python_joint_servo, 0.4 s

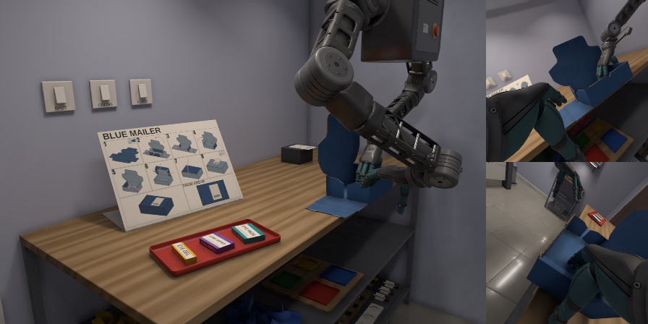R joints 0 52 -80 119 17 -33 -14, 87 -79 799, 1 -3 -100, 1 100 -3, 96, tips 15 -12 123, 21 106 124, 4 103 126, -13 107 121. L joints -9 57 -121 99 -99 -92 137, -64 229 854, 38 -28 -88, -86 26 -45, 96, tips 15 12 123, 21 -104 125, 4 -106 125, -13 -107 122. Torso joints 508. Base. Camera -396 1251 1194, 62 -75 -23, -77 -64 -2
right.servo_j([-0.005, 0.915, -1.398, 2.083, 0.288, -0.569, -0.251])
right.gripper.move(0.096)
right.move_thumb(0.015, -0.012, 0.123)
right.move_index(0.021, 0.106, 0.124)
right.move_middle(0.004, 0.103, 0.126)
right.move_ring(-0.013, 0.107, 0.121)
left.servo_j([-0.160, 0.999, -2.105, 1.721, -1.731, -1.603, 2.398])
left.gripper.move(0.096)
left.move_thumb(0.015, 0.012, 0.123)
left.move_index(0.021, -0.104, 0.125)
left.move_middle(0.004, -0.106, 0.125)
left.move_ring(-0.013, -0.107, 0.122)
torso.move(0.508)
base.move(0.000, 0.000, 0.000)

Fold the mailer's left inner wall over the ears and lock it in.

right.servo_j([-0.006, 0.892, -1.396, 2.062, 0.277, -0.617, -0.244])
right.move_thumb(0.015, -0.012, 0.124)
right.move_index(0.021, 0.107, 0.123)
right.move_middle(0.004, 0.105, 0.127)
right.move_ring(-0.012, 0.106, 0.121)
left.servo_j([-0.240, 0.787, -2.026, 1.394, -1.549, -1.713, 2.670])
left.move_index(0.021, -0.105, 0.124)
left.move_ring(-0.012, -0.106, 0.122)
